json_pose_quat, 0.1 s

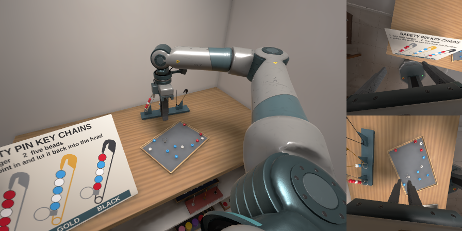R 530 -467 966, 1 -1 -100, -85 52 -1, 21. L 514 94 1172, 0 0 -100, 0 -100 0, 128. Base. Head -48 37. Camera 114 -66 1402, 54 -59 -60, -74 -67 0
{"right": {"position": [0.530, -0.467, 0.966], "rotation": [0.001, -0.490, 0.872, -0.006], "gripper": 0.021}, "left": {"position": [0.514, 0.094, 1.172], "rotation": [0.001, -1.000, -0.001, 0.001], "gripper": 0.128}, "base": [0.000, 0.000, 0.000], "head": [-0.831, 0.643]}

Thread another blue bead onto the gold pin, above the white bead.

{"right": {"position": [0.484, -0.430, 0.930], "rotation": [0.000, -0.490, 0.872, 0.001]}, "left": {"rotation": [0.000, -1.000, -0.001, 0.001]}}
